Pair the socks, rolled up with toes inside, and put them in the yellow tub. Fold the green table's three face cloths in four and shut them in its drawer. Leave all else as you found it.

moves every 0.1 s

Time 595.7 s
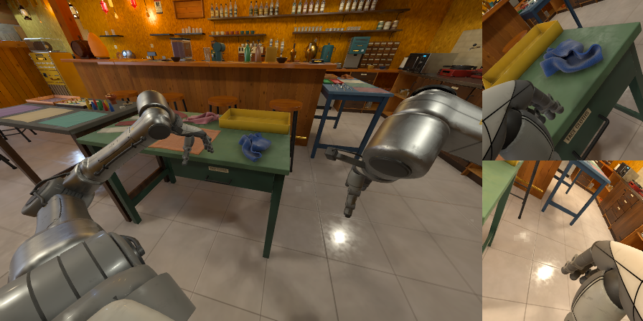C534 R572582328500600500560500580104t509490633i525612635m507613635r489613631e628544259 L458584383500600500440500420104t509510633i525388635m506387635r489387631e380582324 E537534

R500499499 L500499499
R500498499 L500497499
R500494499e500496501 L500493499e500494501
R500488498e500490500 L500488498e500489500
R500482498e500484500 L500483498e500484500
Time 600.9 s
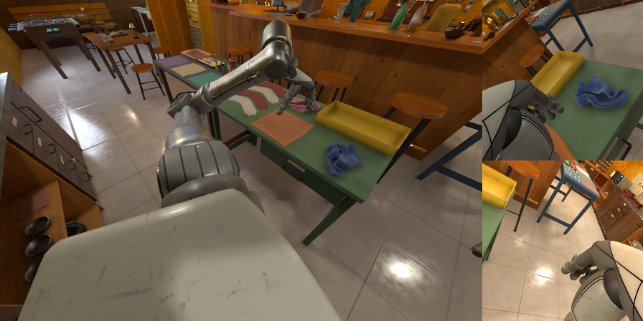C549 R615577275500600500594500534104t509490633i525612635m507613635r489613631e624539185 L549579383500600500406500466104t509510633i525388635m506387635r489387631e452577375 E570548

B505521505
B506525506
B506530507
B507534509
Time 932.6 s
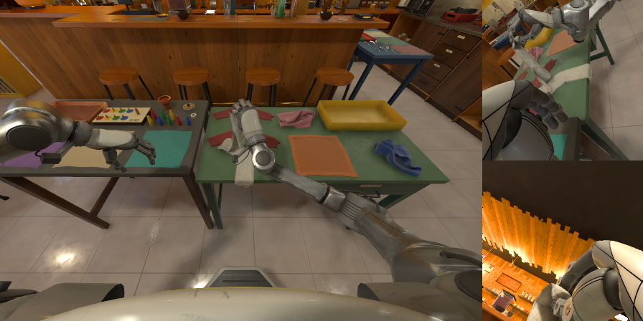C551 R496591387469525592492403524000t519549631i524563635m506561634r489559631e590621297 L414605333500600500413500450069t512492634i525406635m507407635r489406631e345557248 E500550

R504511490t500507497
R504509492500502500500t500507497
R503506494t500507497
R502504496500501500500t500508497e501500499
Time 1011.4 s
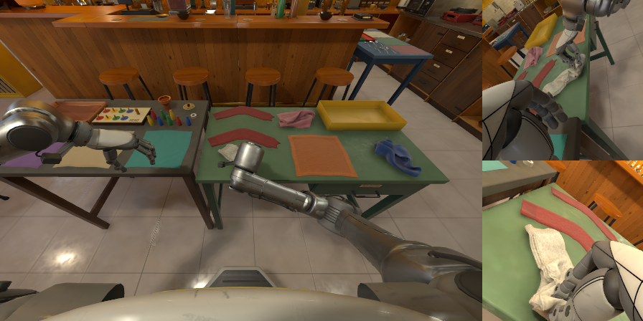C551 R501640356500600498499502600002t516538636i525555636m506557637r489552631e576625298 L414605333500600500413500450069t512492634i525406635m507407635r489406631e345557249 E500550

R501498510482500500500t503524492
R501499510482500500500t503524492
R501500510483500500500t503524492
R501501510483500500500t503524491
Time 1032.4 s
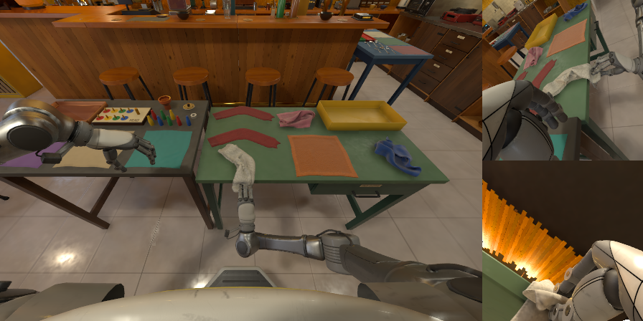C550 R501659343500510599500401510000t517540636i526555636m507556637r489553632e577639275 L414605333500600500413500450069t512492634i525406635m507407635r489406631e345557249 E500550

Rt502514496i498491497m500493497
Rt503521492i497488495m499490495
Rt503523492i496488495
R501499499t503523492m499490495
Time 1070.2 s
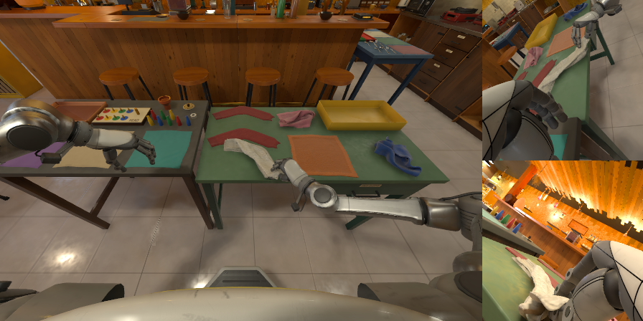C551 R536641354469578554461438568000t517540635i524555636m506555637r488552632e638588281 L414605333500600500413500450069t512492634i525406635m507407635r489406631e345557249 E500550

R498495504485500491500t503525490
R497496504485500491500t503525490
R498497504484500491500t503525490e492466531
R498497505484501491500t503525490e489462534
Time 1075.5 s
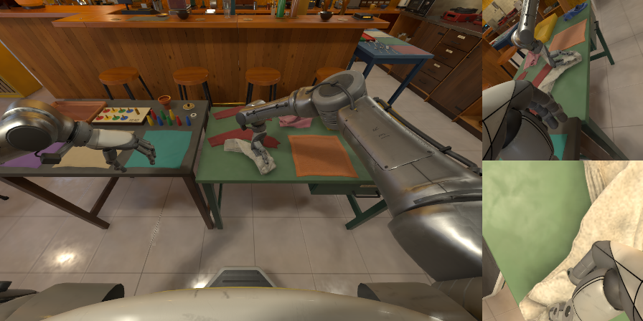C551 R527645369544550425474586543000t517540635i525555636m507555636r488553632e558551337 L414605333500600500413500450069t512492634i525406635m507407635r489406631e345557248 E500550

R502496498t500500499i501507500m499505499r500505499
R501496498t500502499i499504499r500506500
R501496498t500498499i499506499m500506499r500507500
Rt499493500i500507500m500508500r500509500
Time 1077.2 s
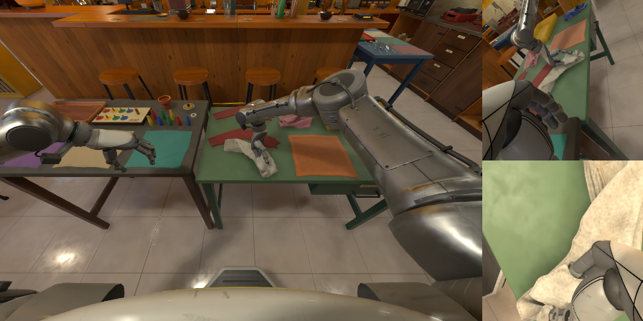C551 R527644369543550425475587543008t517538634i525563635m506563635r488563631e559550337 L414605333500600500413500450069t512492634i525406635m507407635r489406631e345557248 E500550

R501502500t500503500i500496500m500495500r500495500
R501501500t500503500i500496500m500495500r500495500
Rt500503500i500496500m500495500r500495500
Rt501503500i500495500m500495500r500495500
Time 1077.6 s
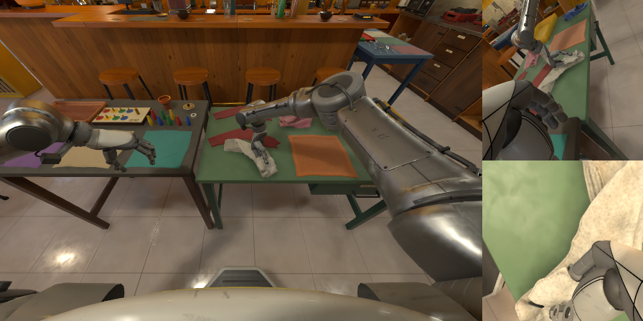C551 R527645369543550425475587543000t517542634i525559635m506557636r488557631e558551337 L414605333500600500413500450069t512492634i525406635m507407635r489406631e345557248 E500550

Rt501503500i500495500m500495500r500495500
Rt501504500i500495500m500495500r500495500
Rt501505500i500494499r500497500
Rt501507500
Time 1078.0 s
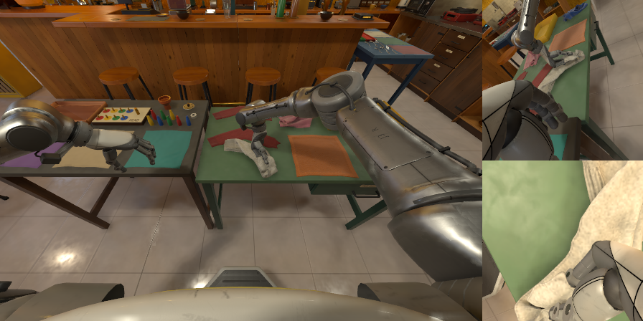C551 R527645369543550425475587543000t517541636i526555636m506554637r488551631e558551337 L414605333500600500413500450069t512492634i525406635m507407635r489406631e345557248 E500550

Rt501508498m500496498
Rt502517494i497490496m500493496
Rt503525490i496485494m499491495
R501500498501500501500t503527489m499491495
R501499498502500502500t503526489m499491495
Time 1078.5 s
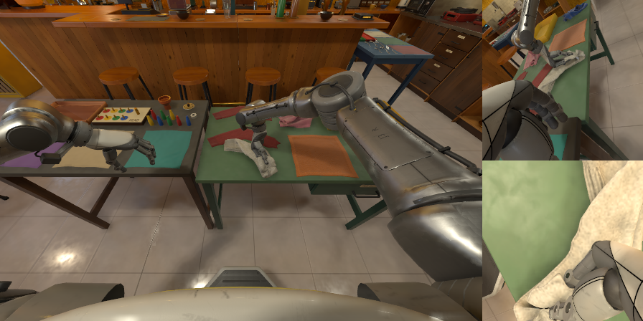C551 R527645369543550425475586544000t517542635i528553635m506553636r488551631e559551337 L414605333500600500413500450069t512492634i525406635m507407635r489406631e345557248 E500550

R502497497504500502500t503526489
R503496496507500504500t503526490
R504495494510500505500t503526490e519478500
R504494493512500507500t503526490e524473497
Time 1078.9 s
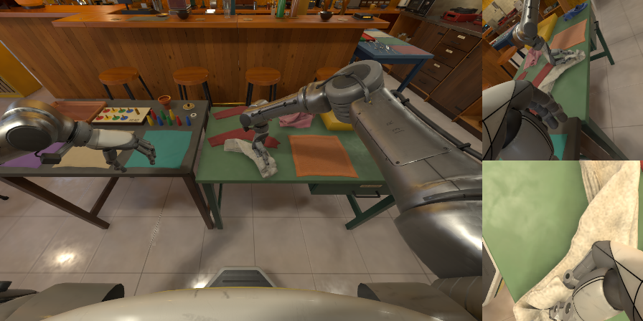C551 R528645368541559430471581551000t517542635i528552635m507553636r488551631e565544336 L414605333500600500413500450069t512492634i525406635m507407635r489406631e345557248 E500550

R504493492514500509500t503526490e528471495
R505494491515500509500t503526490
R506493491515500509500t503526490
R506495490515500509500t503526490
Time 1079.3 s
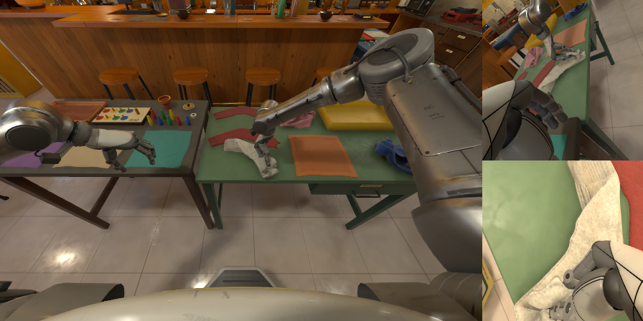C551 R529643366533576445462565566000t517542635i528552635m507553636r488551631e577532334 L414605333500600500413500450069t512492634i525406635m507407635r489406631e345557248 E500550

R506495491515500510500t503526490
R506495491515500510500t503526490
R507496490515500509500t503526490
R507496489515500509500t503526490
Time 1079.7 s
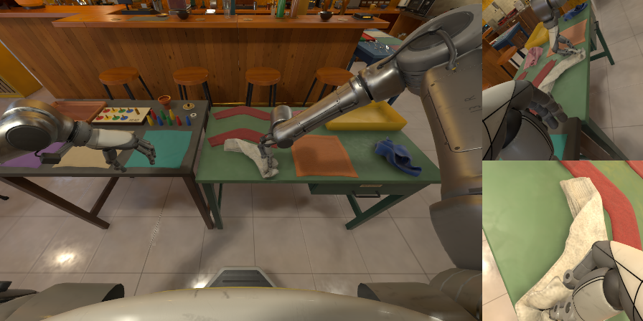C551 R531641363523590463455543578000t517542635i529552635m507553636r488551631e589525329 L414605333500600500413500450069t512492634i525406635m507407635r489406631e345557248 E500550

R506497489515500510500t503526490
R506498489515501510500t503526490
R507498490515501509500t503526490e544532481
R507498491515500509500t503526490e541533479
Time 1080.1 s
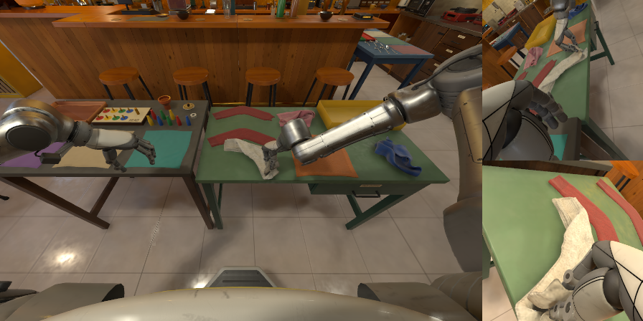C551 R532641360510598483451520585000t517542636i529552635m507553636r488551631e608534322 L414605333500600500413500450069t512492634i525406635m507407635r489406631e345557248 E500550

R507499491515500509500t503526490e538537477
R507500492516500509500t503526490e537540475
R507501492516500509500t503526490e532541474
R508502492516501510500t503526490e529541472
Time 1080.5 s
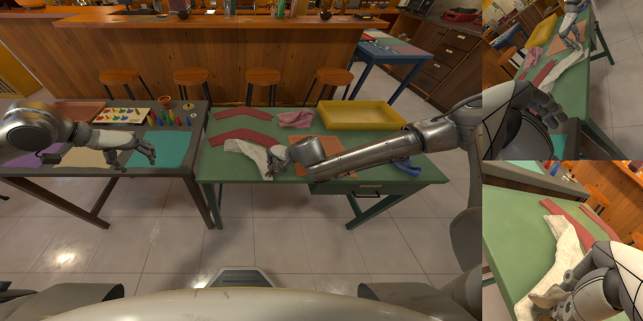C551 R533640357498600505449495586000t517542636i529552635m507553636r488551631e623549312 L414605333500600500413500450069t512492634i525406635m507407635r489406631e345557248 E500550

R507503492515501510500t503526490e527541470
R507503492515500509500t503526490e523539470
R508505492516500509500t503526490e520539469
R508505492516501509500t503526490e516539469
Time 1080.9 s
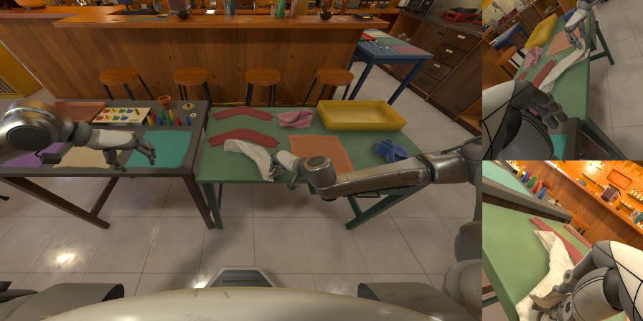C551 R535641354484595526452470582000t517542636i528552635m507553636r488551631e633564300 L414605333500600500413500450069t512492634i525406635m507407635r489406631e345557248 E500550

R508505492516501509500t503526490
R507506493516501509500t503526490
R507506493516500509500t503526490
R507507493516500509500t503526490
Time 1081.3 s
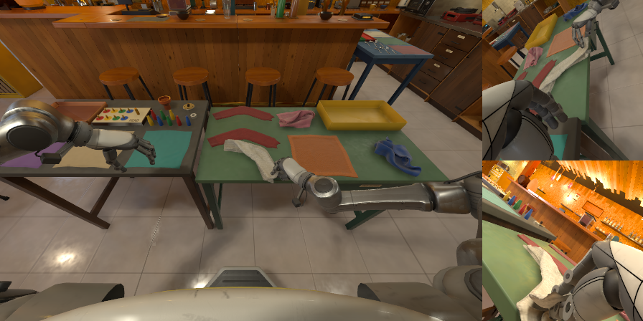C551 R536642352473585546457447573000t517542636i528552635m507553636r488551631e638578287 L414605333500600500413500450069t512492634i525406635m507407635r489406631e345557249 E500550

R507507493516501509500t503526490e503528476
R507508494516501509500t503526490
R507508494516501509500t503526490
R507509493515500509500t503526490
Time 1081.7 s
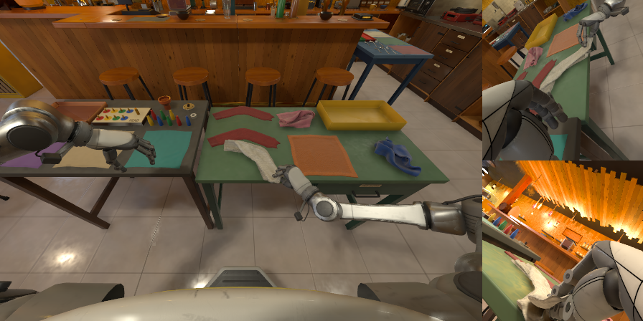C551 R539644350463569563466427559000t517542636i528552635m507553636r488551631e639589278 L414605333500600500413500450069t512492634i525406635m507407635r489406631e345557249 E500550

R506509492515500509500t503526490
R505508492515501508500t503526490
R502508490515502508500t503526490
R499508488513506507500t503526490
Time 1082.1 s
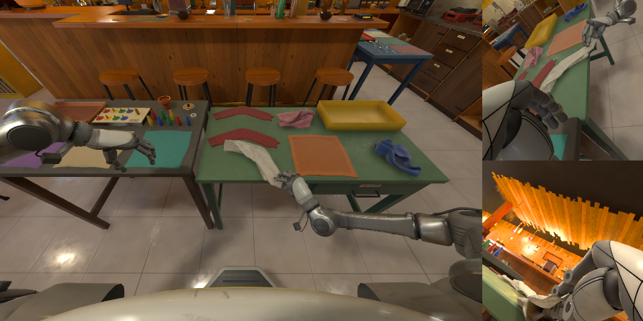C551 R540647347457549576476413542000t517542636i528552635m507553636r488551631e636597274 L414605333500600500413500450069t512492634i525406635m507407635r489406631e345557249 E500550

R495507485511510505500t503526490
R493506484509512504500t503526490
R493505485508510503500t503526490
R493505487506508502500t503526490
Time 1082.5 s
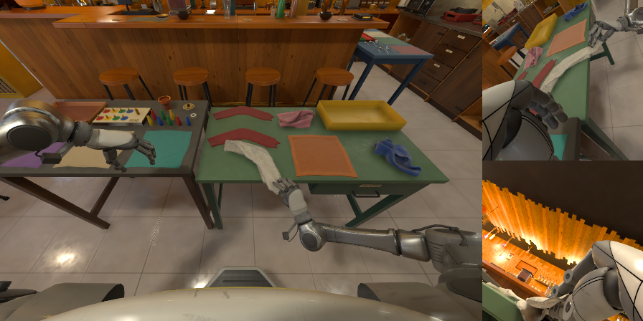C550 R538649341466535587487406532000t517542636i528552635m507553636r488551631e629611269 L414605333500600500413500450069t512492634i525406635m507407635r489406631e345557249 E500550

R495504490504506502500t503526490
R497501494t503526490
R499500498501501501500t503526490
Rt503526490
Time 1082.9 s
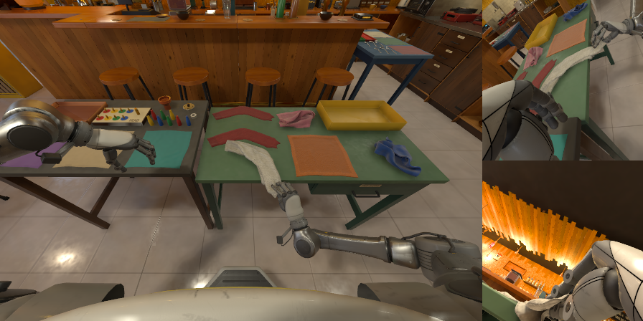C550 R537650339470531590491405529000t517542636i528552635m507553636r488551631e626615266 L414605333500600500413500450069t512492634i525406635m507407635r489406631e345557249 E500550

Rt503526490
R501499499t503526490
Rt503526490
Rt503526490
Rt503526490
Rt503526490
R501500500501500500500t503526490
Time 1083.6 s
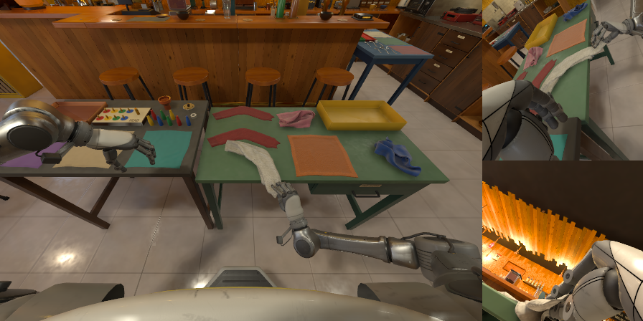C550 R537650339470531590491405529000t517542636i528552635m507553636r488551631e626615266 L414605333500600500413500450069t512492634i525406635m507407635r489406631e345557249 E500550

R500501500t503522491i494491496m499494496r500502500
R500502499501501500500t502515495i495496498m500496497
R501503499502501500500t501504498i497503500m500502499r500505500
R501503499t501503499i499505501r500503500
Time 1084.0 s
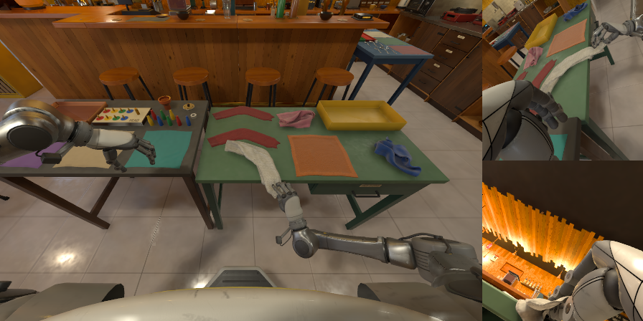C550 R537651339471529591491404527000t517541636i525554635m507554635r488555631e625616266 L414605333500600500413500450069t512492634i525406635m507407635r489406631e345557249 E500550

R500504499502500501500t501503499i500505501m500504500r500504500
R500504499t501505499i500505500m500502500r500501500
R501504499502501500500t501503498i500508498m500504500r500504500
R501503499502501500500t501504498i500510499m500500499r500501500
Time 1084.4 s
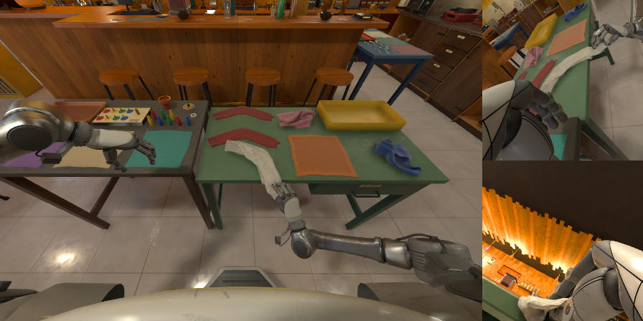C550 R537653339471526592492403525000t517543634i524559636m506558635r488558631e623618266 L414605333500600500413500450069t512492634i525406635m507407635r489406631e345557249 E500550

R501503499t500501498i501513498m500502500r500503500
R500502499501500501500t500498499i501506500m500502500r500502500
R500502499t499494500i500500501m500506500r500506500
R500502499501501500500t498491501i500500501m500508500r500508500
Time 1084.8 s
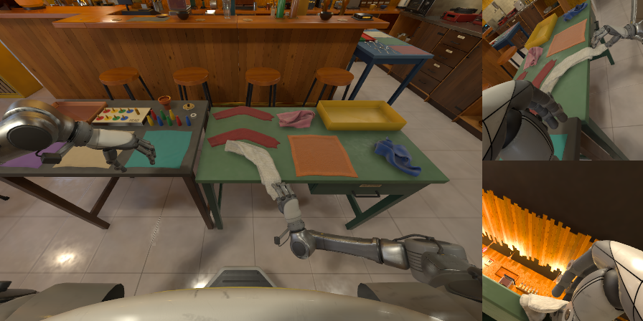C550 R537654339471525593493403524008t517540633i525567636m507562635r488563631e622619266 L414605333500600500413500450069t512492634i525406635m507407635r489406631e345557249 E500550

Rt498489501i500504500m500510500r500510500
Rt498489501i500508500m500510501r500511500
Rt498490500i500508500m500509500r500509500
Rm500506500
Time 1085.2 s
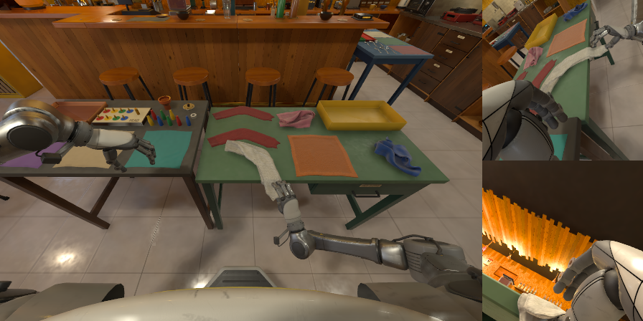C550 R537654339472524593493403523031t515527634i525575636m507574635r488575631e622620266 L414605333500600500413500450069t512492634i525406635m507407635r489406631e345557249 E500550

hold
hold
Rt499496501i500506501m500502500r500501500
Rt497486502i500517502m500511501r500507501
Rt496474501i500527501m500524502r500518502
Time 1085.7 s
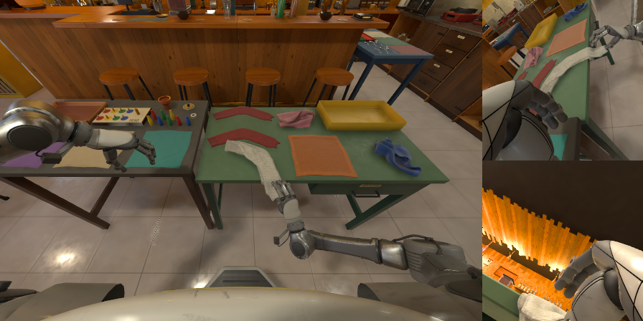C550 R537654339472524593493403523045t513520635i525583637m507580636r488578632e622620266 L414605333500600500413500450069t512492634i525406635m507407635r489406631e345557249 E500550

Rt495471498i499526499m500529500r500523501
Rt497479497i499517498m500525499r500527499
Ri500509497r500520498
hold
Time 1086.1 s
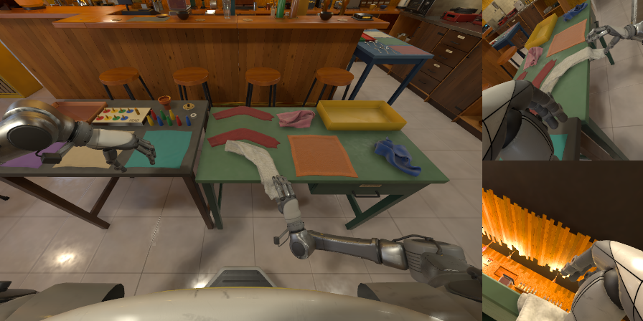C550 R537654339472524593493403523103t509491633i525609636m507612636r488610632e622620266 L414605333500600500413500450069t512492634i525406635m507407635r489406631e345557249 E500550

hold
hold
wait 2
R501500499t500502500i500502499m500497499r500497500
R502501499t500505501i500503499m500499499r500494500e499499504
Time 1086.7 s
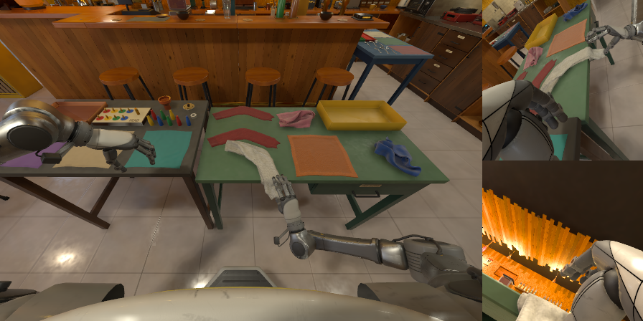C550 R537654339472524593493403523101t509492633i525606637m507611635r488611631e622620266 L414605333500600500413500450069t512492634i525406635m507407635r489406631e345557249 E500550

R502502499t500511502i500499500m500497500
R501502499t500503500i500503499r500499500
R501502498501500500500t500502499i500502498m500494500r500497500
R501502498t500501499i500502498r500495500
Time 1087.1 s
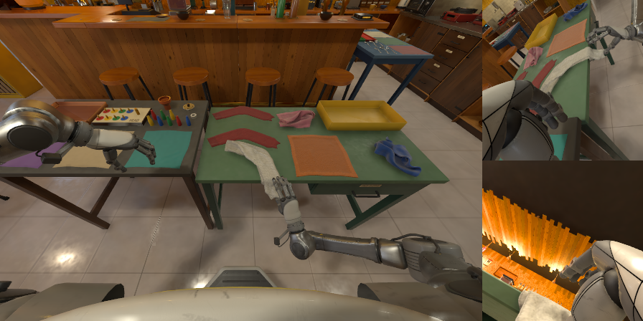C550 R537655339472524593492403522092t510498634i524604637m507607635r488607631e621620267 L414605333500600500413500450069t512492634i525406635m507407635r489406631e345557249 E500550

Rt501503500i501498498m500495500
R501502499500500501500t501505500i501497498m500494500r500495500
R501502498r500495500
R501502498t501505500m500495500r500495500
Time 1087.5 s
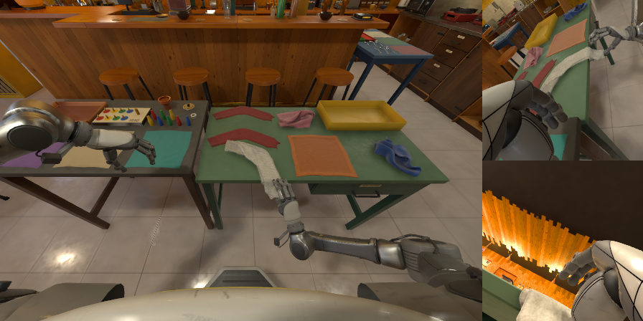C550 R537656339472523593493403522081t511503634i525600635m507600635r488600631e621620266 L414605333500600500413500450069t512492634i525406635m507407635r489406631e345557249 E500550

R501501498t501504500i500496500m500495500r500496500
R501501499i500498500m500499500r500495500
R501502499t500509500i499494500m500498500r500495500
R501502499t500502500i500498500m500497500r500498500
